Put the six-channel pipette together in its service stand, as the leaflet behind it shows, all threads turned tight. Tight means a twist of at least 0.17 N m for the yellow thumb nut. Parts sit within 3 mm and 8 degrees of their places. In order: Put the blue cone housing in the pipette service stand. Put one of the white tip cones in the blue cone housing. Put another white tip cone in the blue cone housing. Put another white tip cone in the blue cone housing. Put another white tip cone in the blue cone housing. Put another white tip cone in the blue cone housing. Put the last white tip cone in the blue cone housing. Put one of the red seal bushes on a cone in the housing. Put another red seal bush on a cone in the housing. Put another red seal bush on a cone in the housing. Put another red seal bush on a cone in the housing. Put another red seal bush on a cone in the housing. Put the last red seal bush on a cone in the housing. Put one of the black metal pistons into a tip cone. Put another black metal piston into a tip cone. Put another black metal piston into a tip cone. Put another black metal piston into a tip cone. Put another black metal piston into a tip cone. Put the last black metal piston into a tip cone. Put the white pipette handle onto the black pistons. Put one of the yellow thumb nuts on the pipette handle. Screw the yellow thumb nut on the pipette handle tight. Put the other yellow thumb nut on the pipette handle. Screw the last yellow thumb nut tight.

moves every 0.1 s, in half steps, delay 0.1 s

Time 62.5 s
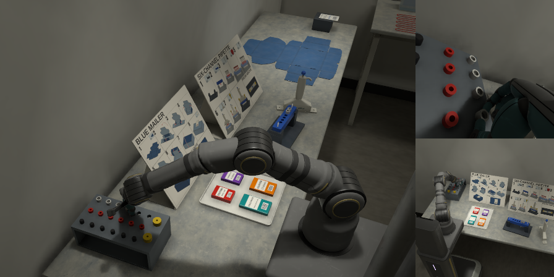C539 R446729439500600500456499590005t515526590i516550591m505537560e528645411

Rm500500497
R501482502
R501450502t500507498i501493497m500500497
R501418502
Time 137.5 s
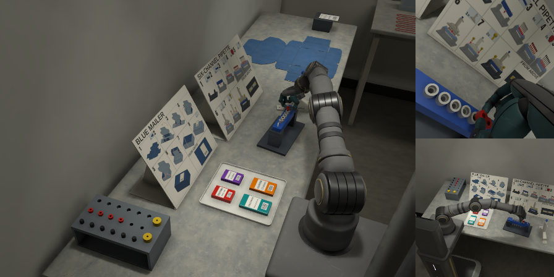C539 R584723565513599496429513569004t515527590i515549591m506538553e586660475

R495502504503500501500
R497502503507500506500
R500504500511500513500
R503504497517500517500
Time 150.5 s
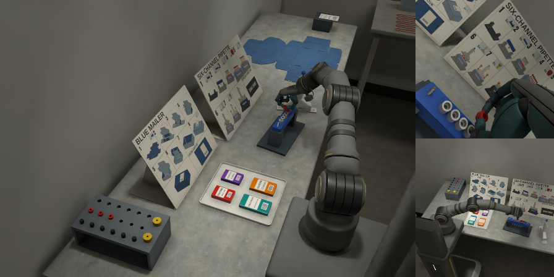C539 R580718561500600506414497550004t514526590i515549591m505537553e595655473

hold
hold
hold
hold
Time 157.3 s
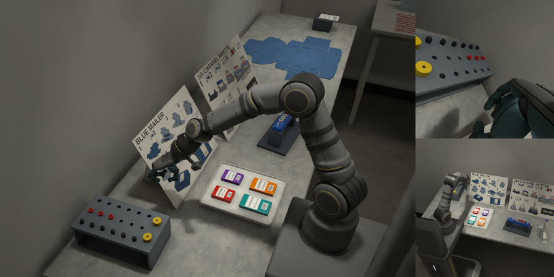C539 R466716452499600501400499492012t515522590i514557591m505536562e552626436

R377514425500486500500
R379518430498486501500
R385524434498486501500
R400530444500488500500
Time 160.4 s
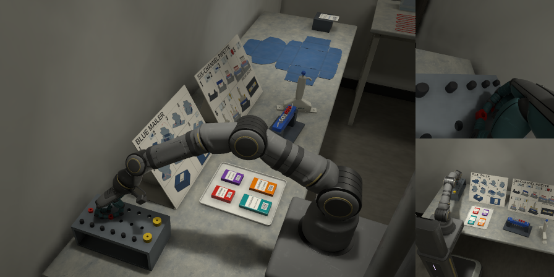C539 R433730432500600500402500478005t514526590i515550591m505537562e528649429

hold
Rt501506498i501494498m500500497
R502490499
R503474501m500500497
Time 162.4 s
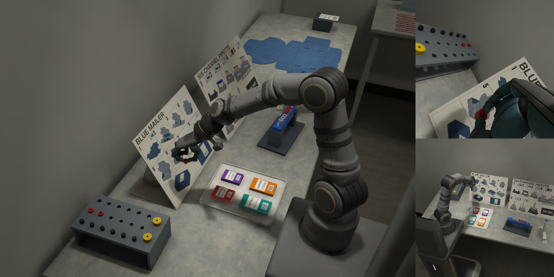C539 R491707473498600502400498506003t515528590i515549592m505538553e570617433

R613494590502516499500
R611496590502516499500
R610496593500516500500
R608498594500516500500
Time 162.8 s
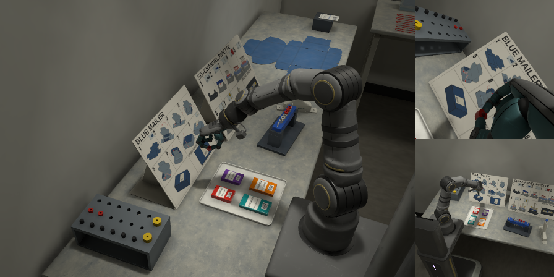C539 R509706488498600503401498514003t515528590i515549592m505538553e575616434

R609500596500516500500
R607502596502516499500
R605504597502516499500
R604506600502516499500
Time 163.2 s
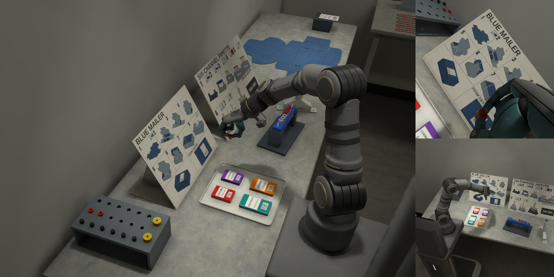C539 R527706504498600503403497523003t515528590i515549592m505538553e579618438

R602508600502516499500
R603508602502514499500
R600510601502514499500
R601512603502516499500
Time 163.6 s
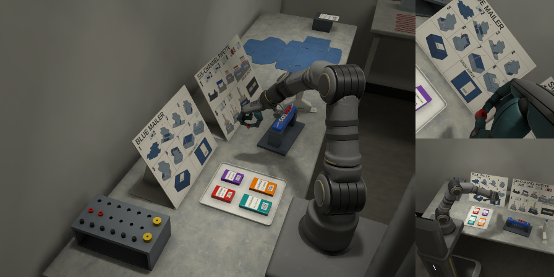C539 R543707520498600504405497531003t515528590i515549592m505538553e582622447

R599514604502516499500
R597516602503516501500
R597518602503516501500
R598520602503516501500
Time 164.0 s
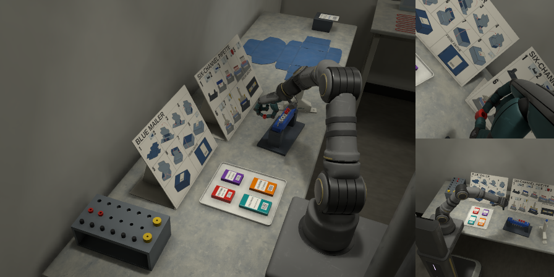C539 R559710537498600505408496539003t515528590i515549592m505538553e586630457

R595524599502516499500
R591528594502514499500
R580536581502514499500
R563544564502512499500
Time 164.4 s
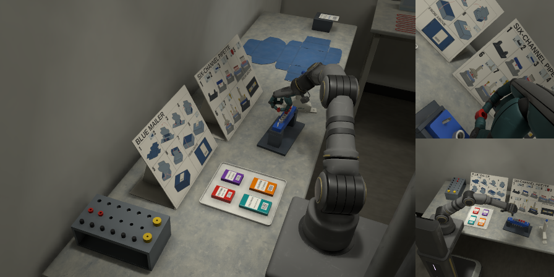C539 R574714553498600505412496547003t515528590i515549592m505538553e590643468

R542540544
R524526523
hold
hold
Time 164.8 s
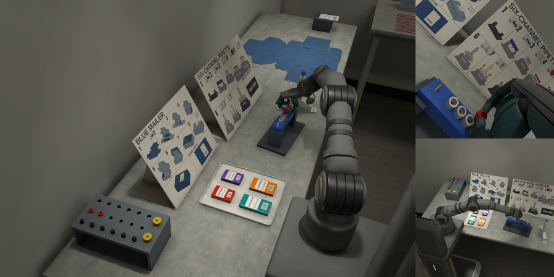C539 R580720558499600505413496550003t515528590i515549592m505538553e593651471

R498500501
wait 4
R497500499
hold
hold
R497500499
hold
hold
R497498499
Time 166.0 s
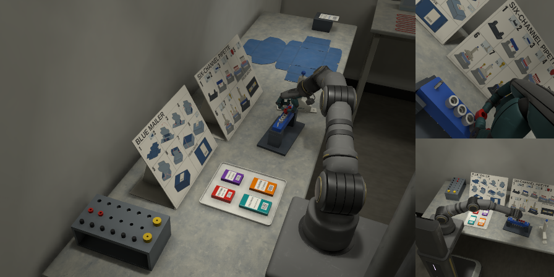C539 R580720558499600506413496550003t515528590i515549592m505538553e593651471

R497500499501500502500
R499504498502500512500
R499508498502500523500
R501512497503500531500
R499514496504500533500
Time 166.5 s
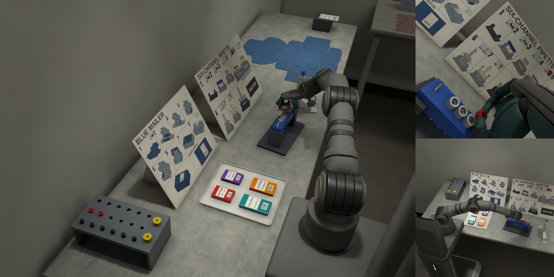C539 R579721558489599507414487549003t515528590i515549592m505538553e596652472

R499512498504500526500
R499510498
R501506497
R503504497
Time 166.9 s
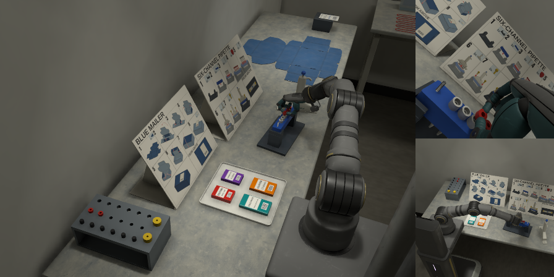C539 R579723558478597508416477549003t515528590i515549592m505538553e599655472

R503504497499500496500
R500502500494500489500
R496504501489500483500
R493504503487500477500
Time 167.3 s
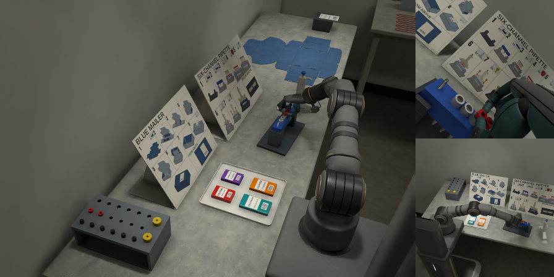C539 R579723558482598505415482550003t515528590i515549592m505538553e598655472

R494504502487500477500
R494502502490500478500
R496500501492500486500
hold
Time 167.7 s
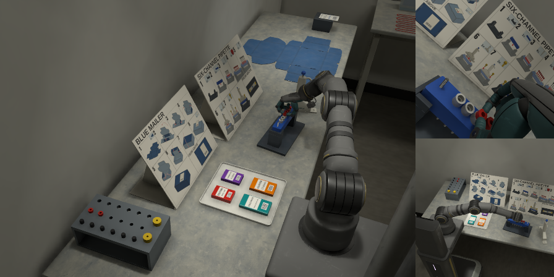C539 R579724558494600499414495550003t515528590i515549592m505538553e594656474

hold
R499500498499500498500
hold
hold
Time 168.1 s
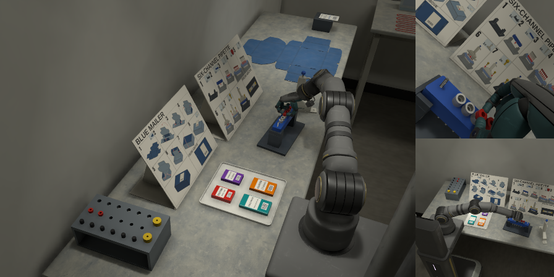C539 R579724558495600498414497550003t515528590i515549592m505538553e593657474

Rt500504499i501495498
R498500501t500501500i500499500
Rt500499500i500501500
Rt500498500i500502500
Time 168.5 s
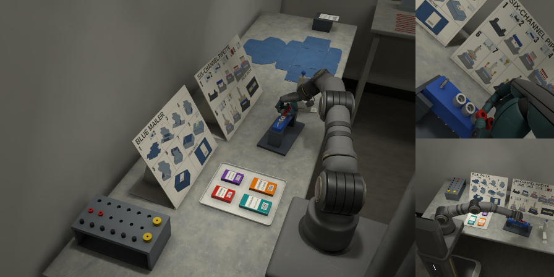C539 R579724558495600498414497550005t515527591i515550592m505538553e593657474

Rt500498500i500502500
R497498499t500497500i500503500
R497484499t500495500i499505499m500499503
R494470496500498500500t500497500m500499506
R480454480500496500500m500499506
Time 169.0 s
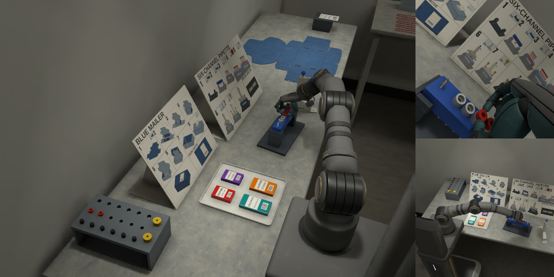C539 R579723558495600498414497550011t515522590i515555591m505537555e593656473

R459446460499494498500m500500505
R435448435499492496500m500500504e463404454
R415456417498490494500e453400443
R405468401495488493500
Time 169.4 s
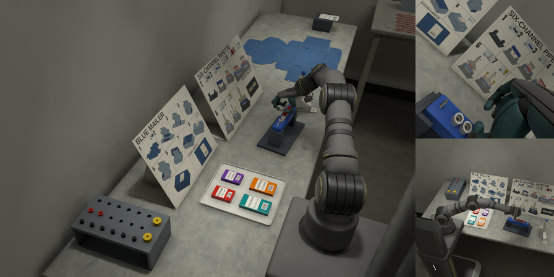C539 R572715551496600498412498547012t515522591i514556591m505536561e589642467

R400476395495486491500
R399482391495486491500
R397486392496486491500
R397488392496486491500
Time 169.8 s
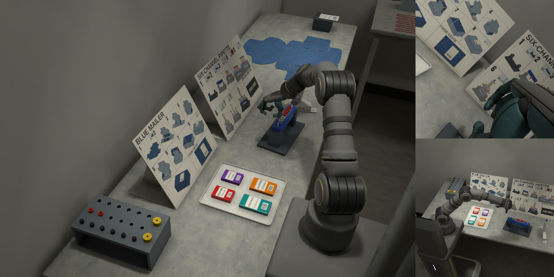C539 R557711534501600496409503541012t515522591i514556591m505536562e582629456

R399490391496488491500
R399490393496488491500
R399490393497488493500
R398492393497486493500
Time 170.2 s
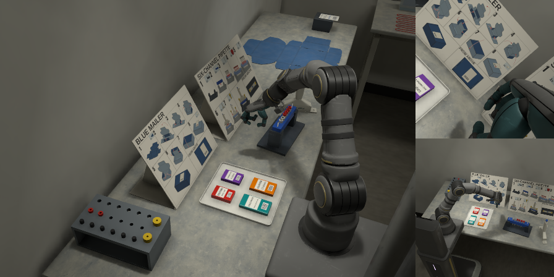C539 R541710516507600495407508535012t515522591i514556591m505536562e577622445

R398494393497486493500
R396494394498486494500
R395494397498488494500
R395496397499488496500
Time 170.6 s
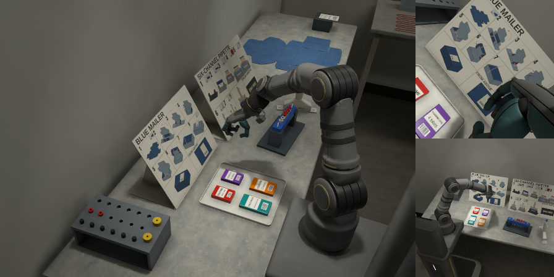C539 R524709499511599495405512527012t515522591i514556591m505536562e574618436

R393496397499486498500
R391498400500486500500
R390498401501486502500
R388500403501488502500
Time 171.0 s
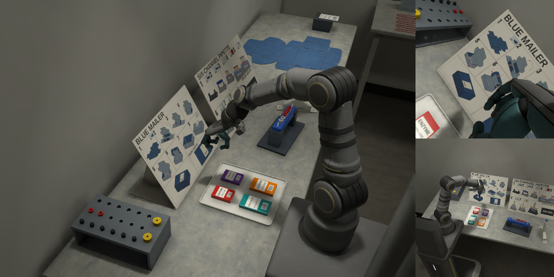C539 R507708482513599496403513520012t515522591i514556591m505536562e570617431

R387502406501488504500
R386504408501488504500
R383504412500488506500
R380506415500488506500
